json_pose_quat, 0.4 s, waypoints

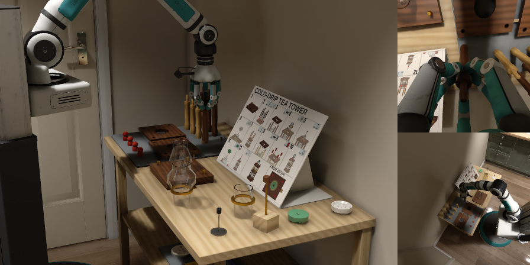R 577 -163 194, 0 0 -100, 97 25 0, 17, tips 0 -16 145, 15 -5 146, 10 13 145, -10 14 145, -15 -5 146. Base. Camera -603 -1648 715, 58 75 -31, 79 -61 0
{"arm": {"position": [0.577, -0.163, 0.194], "rotation": [0.002, 0.611, 0.791, 0.001], "gripper": 0.017, "thumb": [0.000, -0.016, 0.145], "index": [0.015, -0.005, 0.146], "middle": [0.010, 0.013, 0.145], "ring": [-0.010, 0.014, 0.145], "little": [-0.015, -0.005, 0.146]}, "base": [0.000, 0.000, 0.000]}

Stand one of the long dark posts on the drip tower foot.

{"arm": {"position": [0.510, -0.202, 0.245], "rotation": [-0.002, 0.648, 0.761, -0.001], "gripper": 0.002, "thumb": [0.000, 0.004, 0.132], "index": [-0.013, 0.004, 0.124], "middle": [-0.007, -0.010, 0.125], "ring": [0.007, -0.010, 0.125], "little": [0.013, 0.005, 0.124]}}
